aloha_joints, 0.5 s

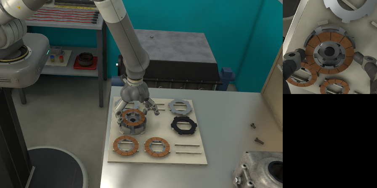R joints 19 41 17 118 -33 28 -19, 527 -35 73, 1 1 -100, 87 49 2, 97, tips 0 -62 175, 30 101 173, 0 59 178, -30 101 173. Torso joints 841. Base. Camera 499 -884 873, 5 78 -63, 100 -1 7
[0.333, 0.721, 0.289, 2.053, -0.577, 0.481, -0.334, 0.64, 0.000, -0.062, 0.175, 0.030, 0.101, 0.173, 0.000, 0.059, 0.178, -0.030, 0.101, 0.173, 0.841, 0.000, 0.000, 0.000]

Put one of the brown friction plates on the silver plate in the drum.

[0.288, 0.759, 0.244, 2.045, -0.593, 0.437, -0.287, 0.54, 0.000, -0.056, 0.176, 0.030, 0.101, 0.174, 0.000, 0.050, 0.178, -0.030, 0.101, 0.173, 0.841, 0.000, 0.000, 0.000]
